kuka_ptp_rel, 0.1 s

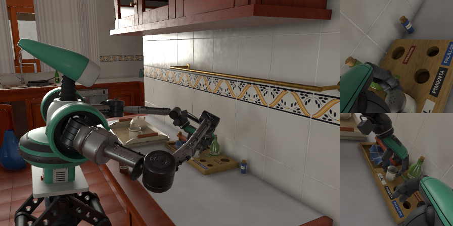R joints 67 52 -50 95 98 -67 -6, 530 -142 149, -18 30 -94, 71 69 9, 69, tips 15 5 124, 24 89 126, 7 89 125, -10 41 66, -22 39 59. L joints 84 27 -82 71 75 -50 9, 645 38 60, 2 -4 -100, -80 59 -4, 31, tips 15 -23 124, 24 -69 125, 6 -69 125, -10 -43 56, -22 -42 51. Torso joints 263. Base. Camera -87 -1137 591, 43 87 -23, 90 -45 -1

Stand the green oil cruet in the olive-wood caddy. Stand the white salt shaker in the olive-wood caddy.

L: PTP_REL {A1 0.01, A2 0.03, A3 0.00, A4 0.06, A5 -0.02, A6 -0.01, A7 0.03}
L: GRIP(33.3)
L: SET_index({index_x 0.1, index_y -1.6, index_z 0.2})
L: SET_middle({middle_x 0.0, middle_y -1.5, middle_z 0.1})
